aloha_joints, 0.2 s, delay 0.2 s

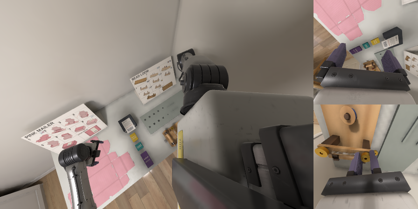R joints -2 59 -114 108 -28 -56 -119, -118 -325 111, 0 0 -100, 85 -52 0, 22. L joints 51 13 -69 87 51 -97 64, 497 4 328, 0 0 -100, 0 -100 0, 94. Torso joints 732. Base. Head -86 69. Camera 164 -56 975, 3 -36 -93, -100 -7 0
[0.886, 0.220, -1.202, 1.514, 0.891, -1.686, 1.126, 1.00, -0.039, 1.023, -1.986, 1.889, -0.481, -0.971, -2.074, 0.24, 0.732, 0.000, 0.000, 0.000, -1.502, 1.200]

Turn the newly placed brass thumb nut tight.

[0.886, 0.220, -1.202, 1.514, 0.890, -1.687, 1.126, 1.00, -0.251, 1.052, -1.708, 1.888, -0.476, -0.915, -1.243, 0.00, 0.732, 0.000, 0.000, 0.000, -1.502, 1.200]
